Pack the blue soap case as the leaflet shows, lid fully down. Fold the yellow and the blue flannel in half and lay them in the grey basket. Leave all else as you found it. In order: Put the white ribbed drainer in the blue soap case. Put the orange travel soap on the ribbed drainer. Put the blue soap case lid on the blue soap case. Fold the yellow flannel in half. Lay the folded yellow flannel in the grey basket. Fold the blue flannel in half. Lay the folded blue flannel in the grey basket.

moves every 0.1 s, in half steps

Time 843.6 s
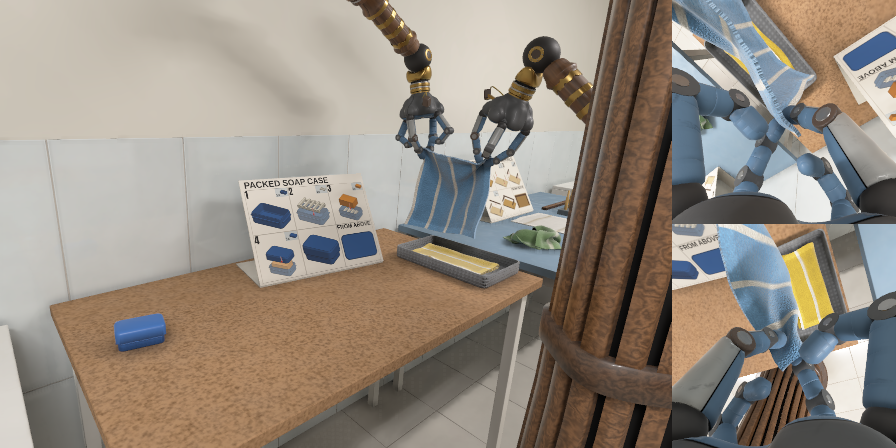C516 R603531536474592530587536465002t500491678i534500632m502512679r466500632e685529461 L570532573513598489426502433002t500510678i534500632m499489679r466500632e498408517

hold
R502500498 L500498498
hold
R503498497
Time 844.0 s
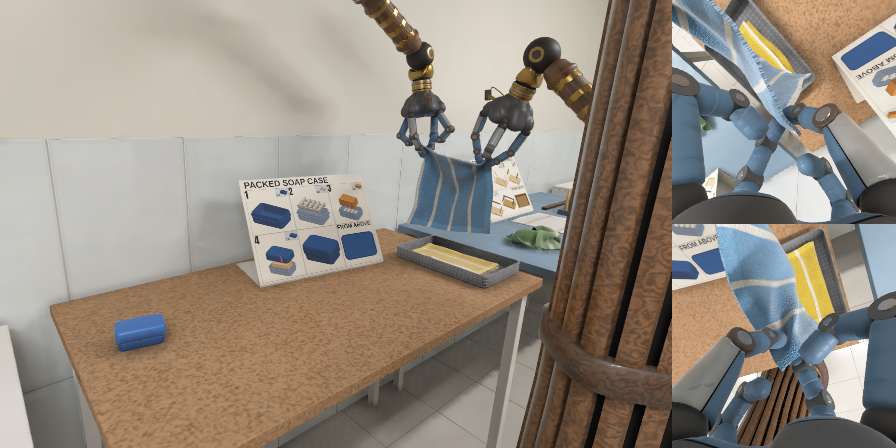C516 R603531536474592529586536464002t500491678i534500632m502512679r466500632e685529460 L570531573513598488426502433002t500510678i534500632m499489679r466500632e498408517

hold
hold
hold
hold
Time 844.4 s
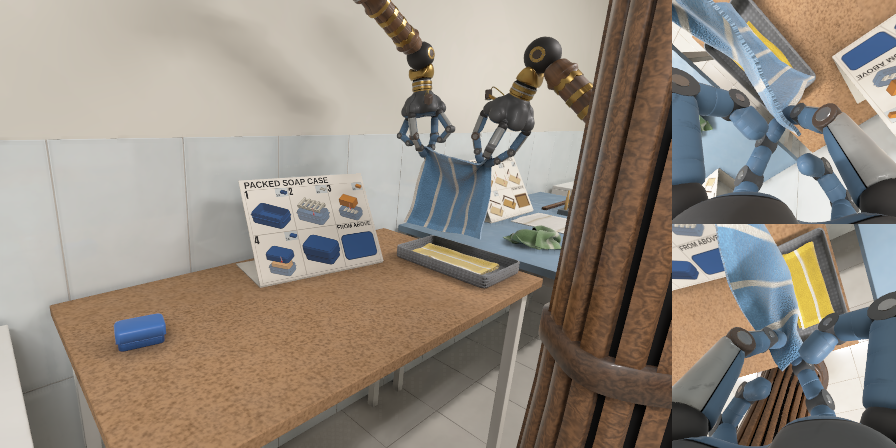C516 R603531536474592530586536464002t500491678i534500632m502512679r466500632e685529461 L570531573513599488426502433002t500510678i534500632m499489679r466500632e498408517

hold
hold
hold
hold
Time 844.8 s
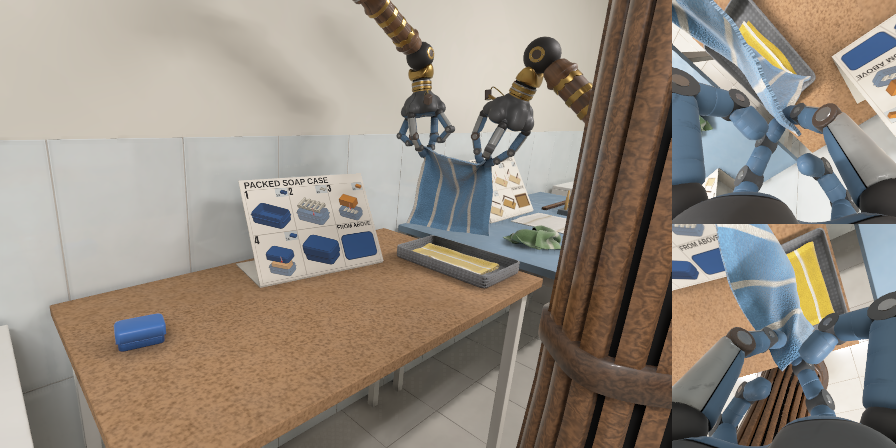C516 R603531536474592529586536464002t500491678i534500632m502512679r466500632e685529461 L570531573513598488426502433002t500510678i534500632m499489679r466500632e498408517

hold
hold
hold
hold
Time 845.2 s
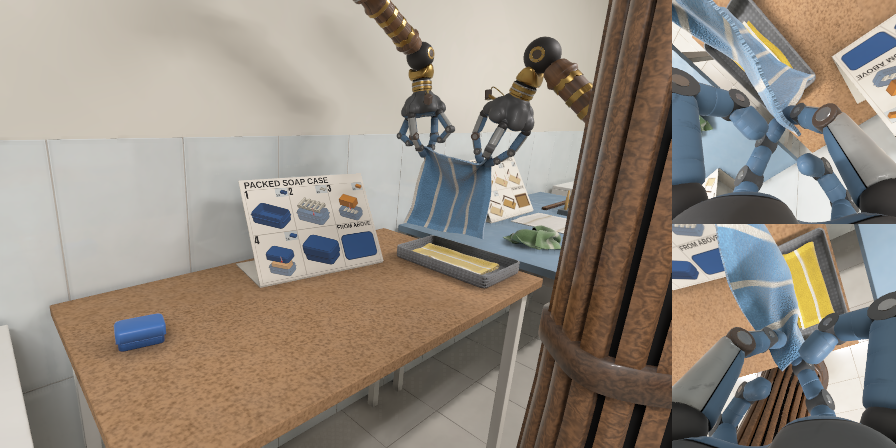C516 R603531536474592530586536464002t500491678i534500632m502512679r466500632e685529461 L570531573513598488426502433002t500510678i534500632m499489679r466500632e498408517

hold
hold
hold
hold
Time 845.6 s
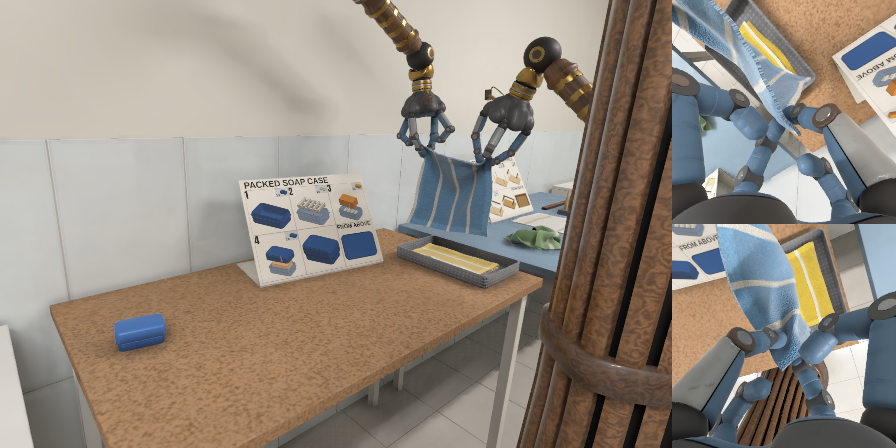C516 R603531536474592529586536464002t500491678i534500632m502512679r466500632e685529461 L570531573513598488426502433002t500510678i534500632m499489679r466500632e498408517

hold
hold
hold
hold
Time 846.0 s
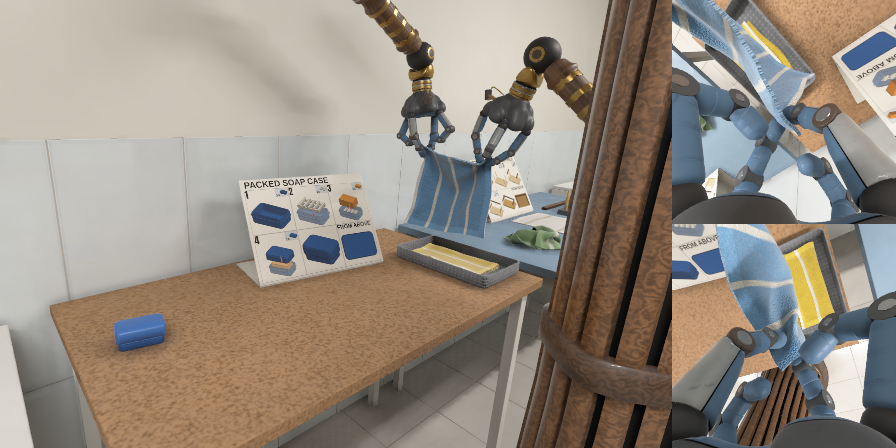C516 R603531536474592529586536464002t500491678i534500632m502512679r466500632e685529461 L570531573513598488426502433002t500510678i534500632m499489679r466500632e498408517

hold
hold
hold
hold
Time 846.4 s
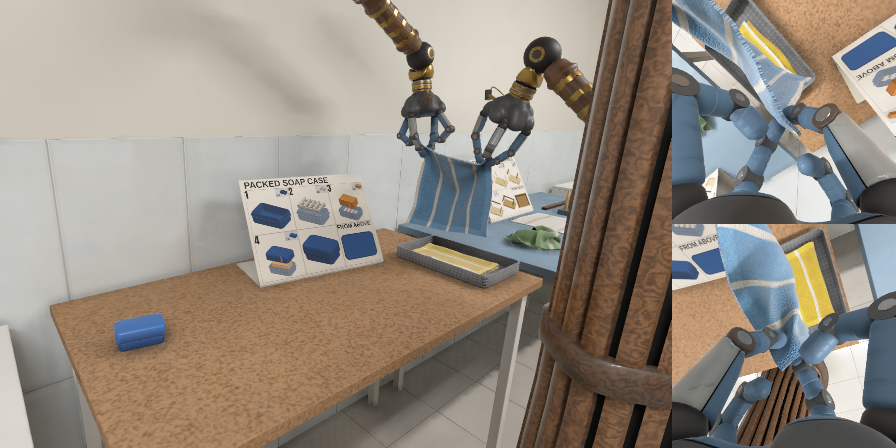C516 R603531536474592530586536464002t500491678i534500632m502512679r466500632e685529461 L570531573513598488426502433002t500510678i534500632m499489679r466500632e498408517

hold
hold
hold
hold
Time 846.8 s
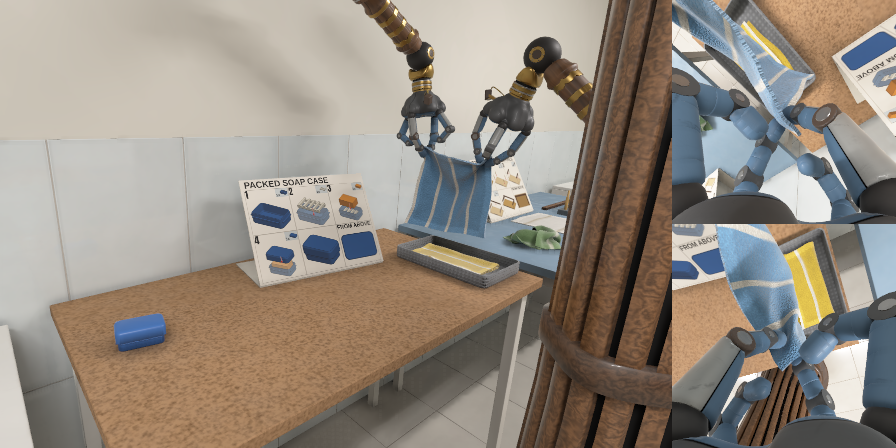C516 R603531536474592529586536464002t500491678i534500632m502512679r466500632e685529461 L570531573513598488426502433002t500510678i534500632m499489679r466500632e498408517

hold
hold
hold
hold
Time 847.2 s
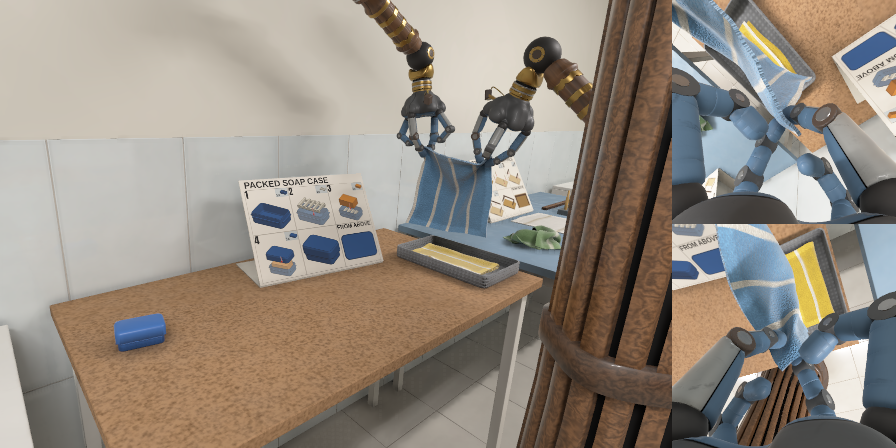C516 R603531536474592529586536464002t500491678i534500632m502512679r466500632e685529461 L570531573513598488426502433002t500510678i534500632m499489679r466500632e498408517

hold
hold
hold
hold
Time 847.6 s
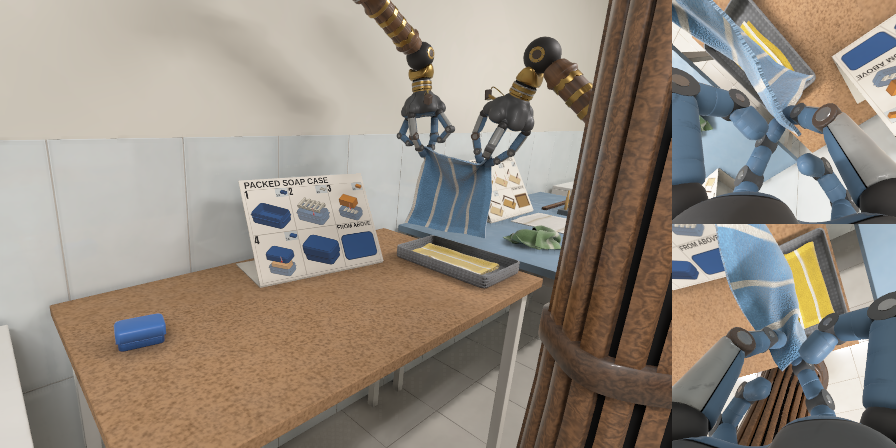C516 R603531536474592529586536464002t500491678i534500632m502512679r466500632e685529461 L570531573513598488426502433002t500510678i534500632m499489679r466500632e498408517

hold
hold
hold
hold
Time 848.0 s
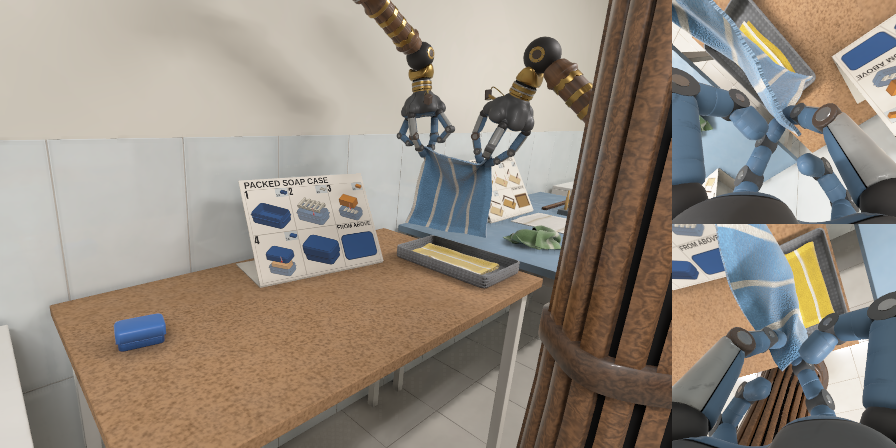C516 R603531536474592529586536464002t500491678i534500632m502512679r466500632e685529461 L570531573513598488426502433002t500510678i534500632m499489679r466500632e498408517

hold
hold
hold
hold
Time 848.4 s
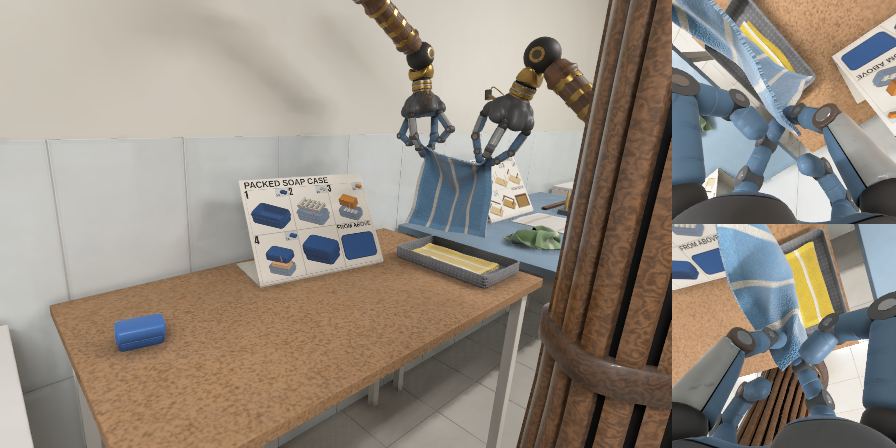C516 R603531536474592530586536464002t500491678i534500632m502512679r466500632e685529461 L570531573513598488426502433002t500510678i534500632m499489679r466500632e498408517

hold
hold
R500526492 L508522498
R499554488500500498500 L512548499
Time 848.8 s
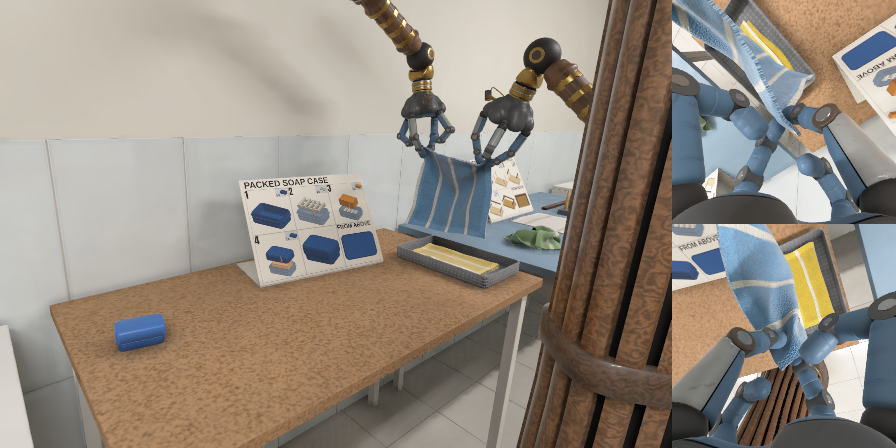C516 R603533535474592530586536464002t500491678i534500632m502512679r466500632e686530459 L570533573513599488426502433002t500510678i534500632m499489679r466500632e499409518

R499566486498500498500 L514560499e520546524
R499566486498500498500 L513560501e522542524
R501566485 L515560501e519548521
R503564487500500498500e508502478 L516560501500500500500e518550519
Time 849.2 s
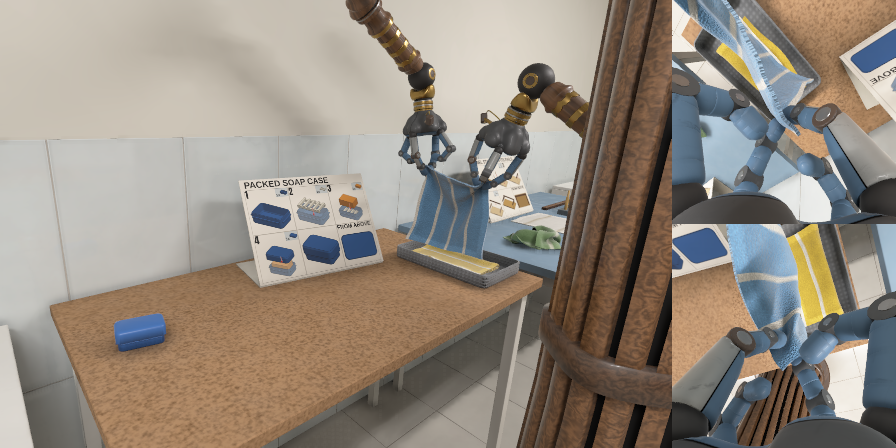C516 R603548533475593528587534464002t500491678i534500632m502512679r466500632e687532450 L573547574513598488426501433002t500510678i534500632m499489679r466500632e502419522

R512556499498500500500e507504476 L517554504500500502500e525546521
R523548511497500503500 L521548510498500502500e530542524
R529538518497500503500 L524540515499500504500
R532534524497500503500 L527536519497500505500
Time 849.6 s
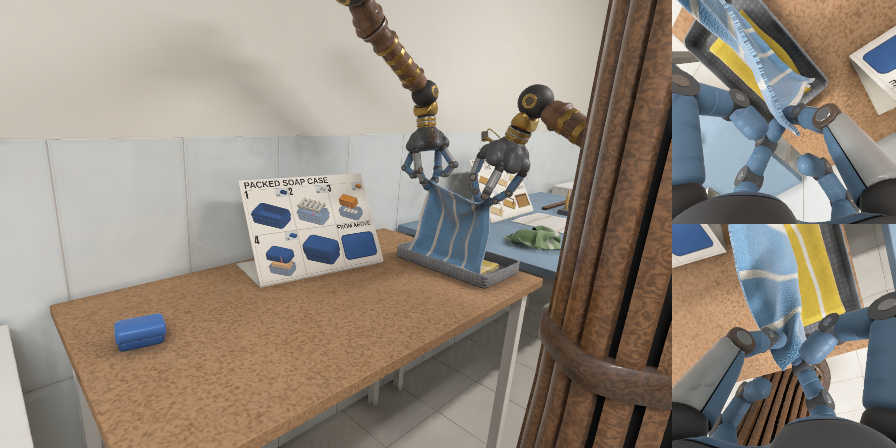C516 R606559535475593525587533463002t500491678i534500632m502512679r466500632e689533446 L577558576511598486426499433002t500510678i534500632m499489679r466500632e508428527

R532532526497500503500 L527532519497500505500
R532532524497500503500 L527532519
R532532524498500500500 L527532519500500502500
R532532524 L527532519e542532522
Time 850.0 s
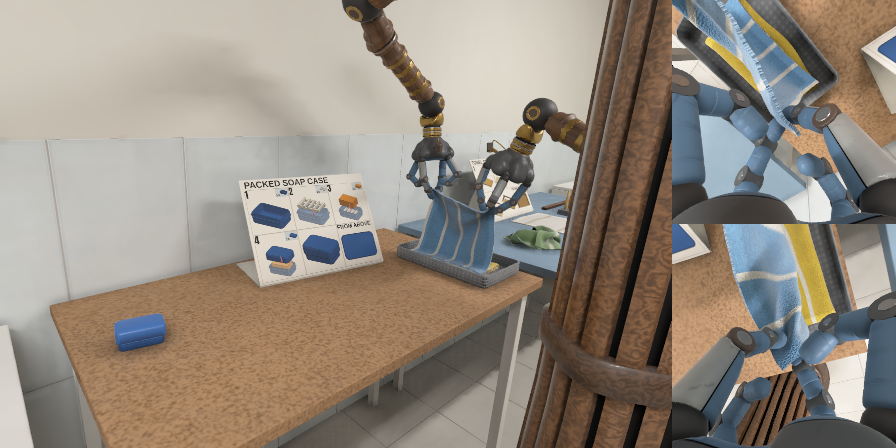C516 R613567541474594523586533462002t500491678i534500632m502512679r466500632e691533445 L582566581509598484426496433002t500510678i534500632m499489679r466500632e516435532

R529532522500500498500 L527532519e541530520
R531532522 L527532519
R532534524 L527532519
R530534524498500500500 L527530521
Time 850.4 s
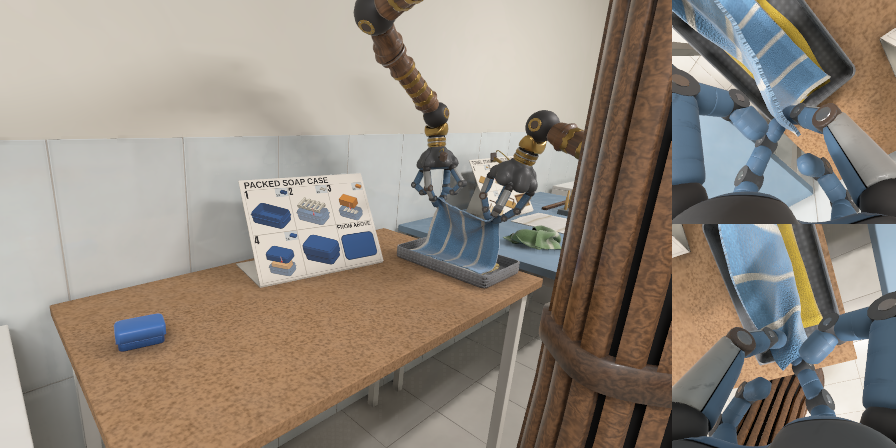C516 R619575546475594522587532462002t500491678i534500632m502512679r466500632e692533445 L588573586509598484426496433002t500510678i534500632m499489679r466500632e524442535

R529532522498500498500 L529532518
R531532522 L527532519
R529530522 L524530517
R525526519500500500500 L521524514e539526512
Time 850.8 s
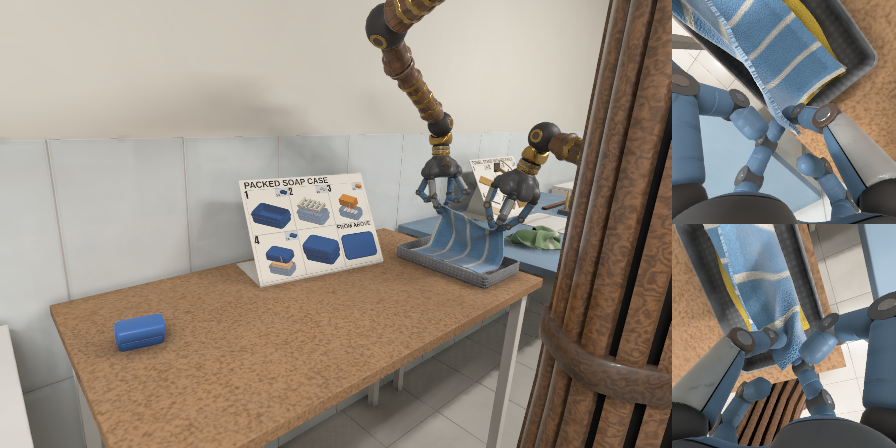C516 R625582552475595521587531462002t500491678i534500632m502512679r466500632e692533446 L593581591509598484426496433002t500510678i534500632m499489679r466500632e532450537

R514514509 L514514507
R506502501 L504502501
R502498498
hold
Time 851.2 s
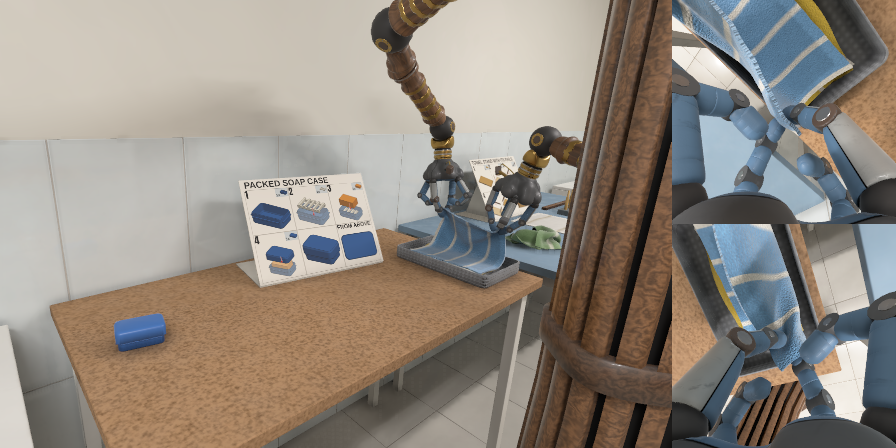C516 R627584554475595520587531462002t500491678i534500632m502512679r466500632e693533447 L595583592509598484426496433002t500510678i534500632m499489679r466500632e534451538

hold
hold
hold
hold
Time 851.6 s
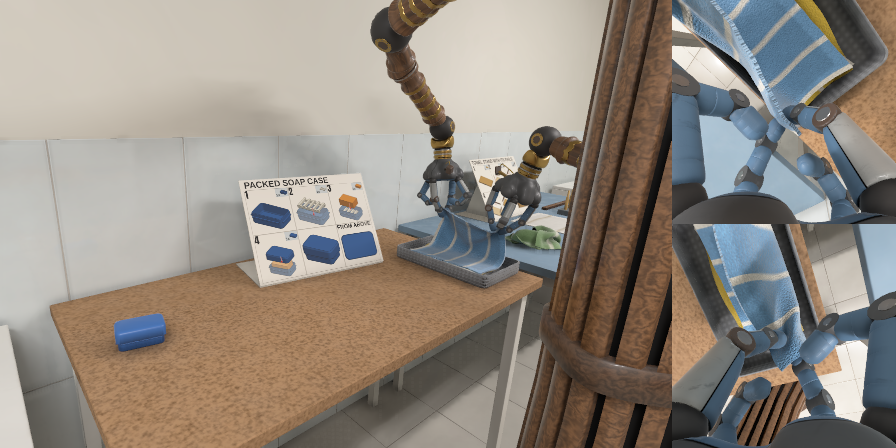C516 R627584554475595520587531462002t500491678i534500632m502512679r466500632e692533447 L595583592509598484426496433002t500510678i534500632m499489679r466500632e534451538

hold
R492514490503500493500 L487512488503500495500
R480530482506500489500 L473528479509500492500
R473534477507500486500 L465536473510500490500
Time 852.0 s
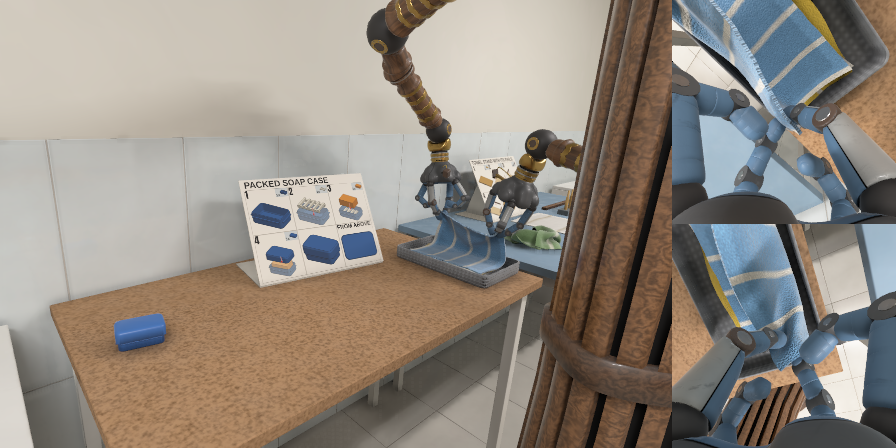C516 R625588552479595522588528462002t500491678i534500632m502512679r466500632e692533447 L592586590512598487426500433002t500510678i534500632m499489679r466500632e530453536

R475532479507500486500 L467534472510500490500
R479534480508502488500 L470534476510500490500e463524471
R480532482508502488500 L473532479510500490500
R483530485508502490500 L477530480508500490500
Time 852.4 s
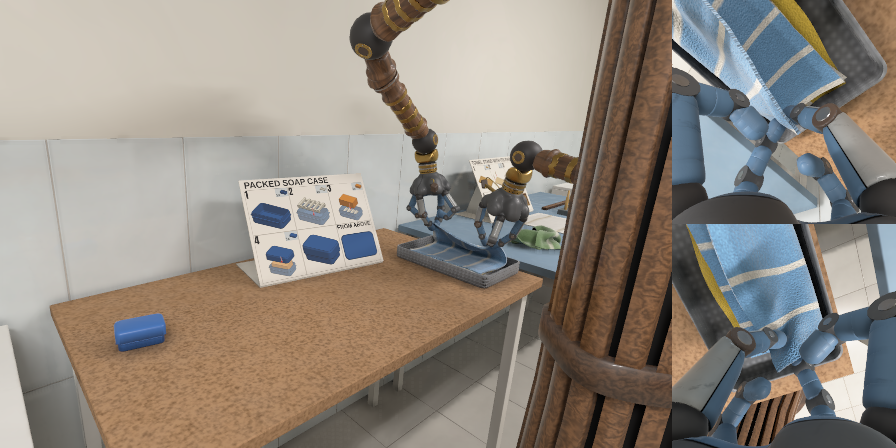C516 R620595548489596527590521462002t500491678i534500632m502512679r466500632e690533445 L585594586520598494426511434002t500510678i534500632m499489679r466500632e520457529

R483528485508502490500 L477530480508500490500
R484526485508502490500 L478530482508500490500e468544458
R484526485508502490500 L480528484509498492500e466550448
R485524487507504492500 L483526485510498492500
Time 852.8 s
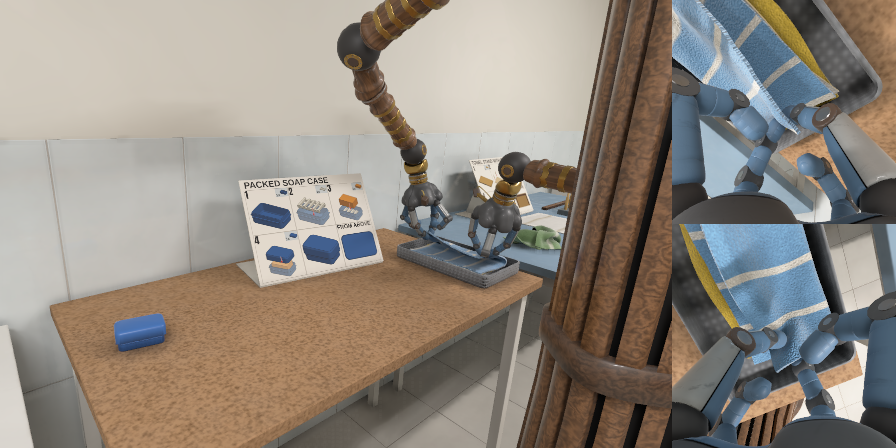C516 R616602546497594533591516462001t500491678i534500632m502512679r466500632e689533445 L580601583526596500427520434002t500510678i534500632m499488679r466500632e513465519

R488522490507504492500 L485522487509500492500
R494512493 L492512491505500495500
L499502496
L502498498
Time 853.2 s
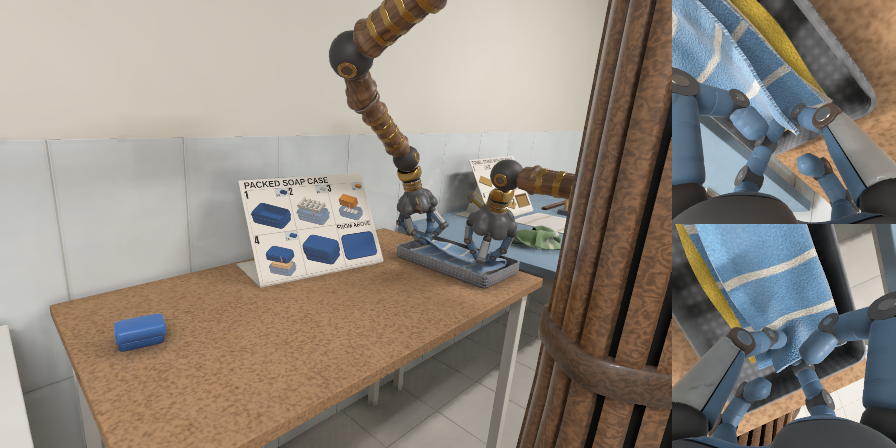C516 R614605545501593536591514461001t500491678i534500632m502512679r466500632e688533446 L578604581531595504428526435002t500510678i534500632m499488679r466500632e509470514

hold
hold
hold
Rt500490502m498507501
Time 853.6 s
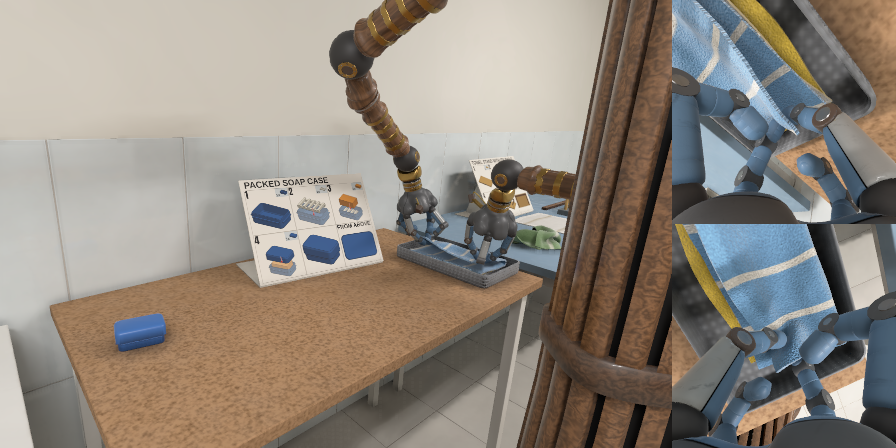C516 R615605545501593536591514461001t500491678i534500632m502512679r466500632e688533446 L578604581530595504428526435002t500510678i534500632m499488679r466500632e509470514

Rt500488502
Rt500488502
R502498498t500488502m500507500
Rt500488501m500507500
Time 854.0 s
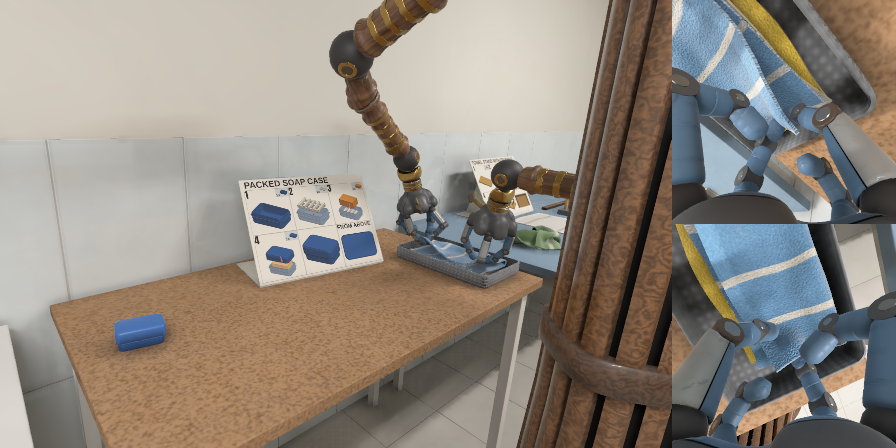C516 R615605545501593535591514461025t500475680i534500632m500519679r466500632e688533446 L578604581530595504428526435002t500510678i534500632m499488679r466500632e509470514

Rt500488501m500507500
Rt500490500m500507500
Rt500496499m500507500
Rt500500498m500507500
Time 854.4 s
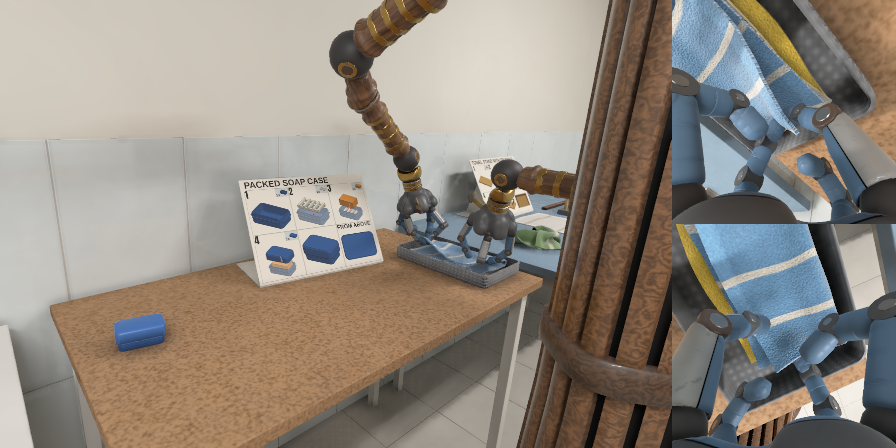C516 R614605545501593536591514461043t500465680i534500632m500527679r466500632e688533446 L578604581530595504428526435002t500510678i534500632m499488679r466500632e509470514

Rt500503497m500507499
Rt500503497m500507499
Rm500506499
Rm500508500
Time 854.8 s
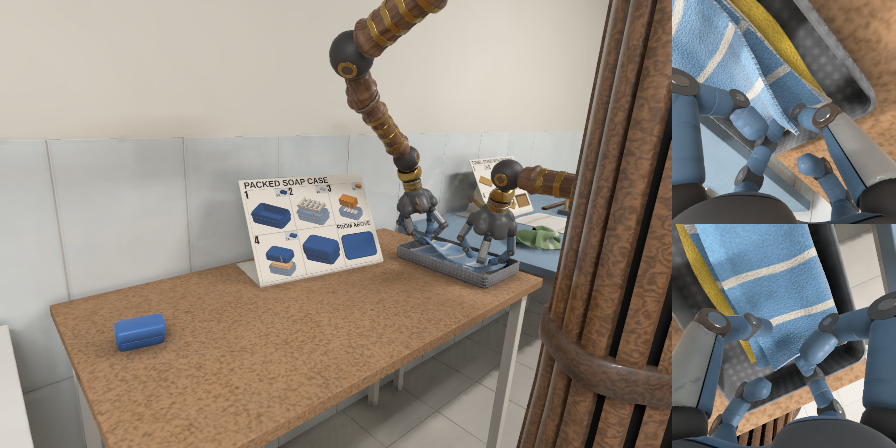C516 R614605545501593536591514461047t500468677i534500632m500535678r466500632e688533446 L578604581530595504428526435002t500510678i534500632m499488679r466500632e509470514

Rm500509501 Lt500510502m501493501
Rm500509501 Lt500512502
Lt500512502
Lt500512502m500493500
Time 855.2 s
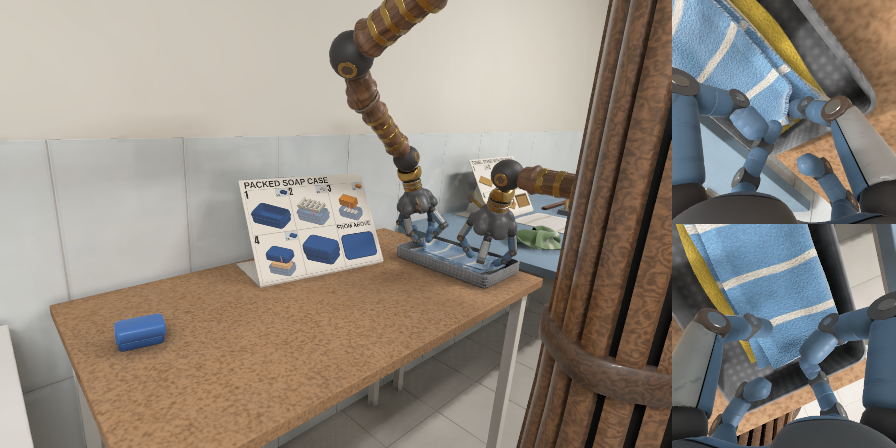C516 R614605545501593536591514461056t500468677i534500632m500544679r466500632e688533446 L578604581530595504428526435020t500521680i534500632m500482680r466500632e509470514

Lt500512501m500493500
Lt500512501m500493500
Lt500512500m500493500
Lt500512500m500493500
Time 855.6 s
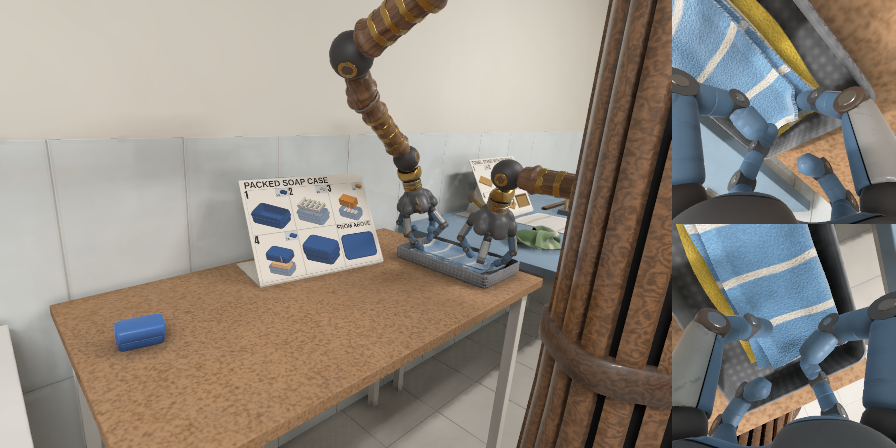C516 R614605545501593536591514461057t500468677i534500632m500545679r466500632e688533446 L578604581530595504428526435042t500536681i534500632m500475679r466500632e509470514

Lt500512499m500493500
Lm500493499
Lt500502498m500494500
Lt500497497
